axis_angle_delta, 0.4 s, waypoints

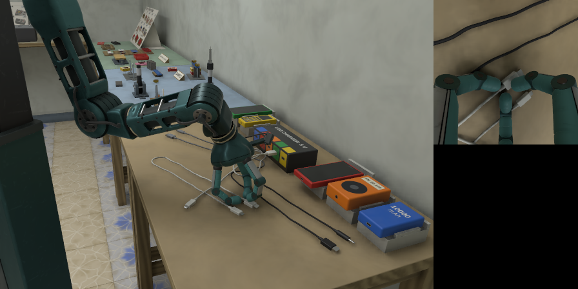R 145 -455 854, -16 -41 -90, -97 -10 22, 17, tips 0 -17 136, 15 9 136, -15 8 136. Base. Camera -503 -675 1296, 83 38 -41, 42 -91 2

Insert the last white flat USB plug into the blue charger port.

position: 0.0 0.0 -0.2; rotation: 0.71 -0.25 0.66 0.1; gripper: 0.9; thumb: 0.0 0.4 0.0; index: -0.4 -0.2 0.0; middle: 0.4 -0.2 0.0
base: 0.0 0.0 0.0
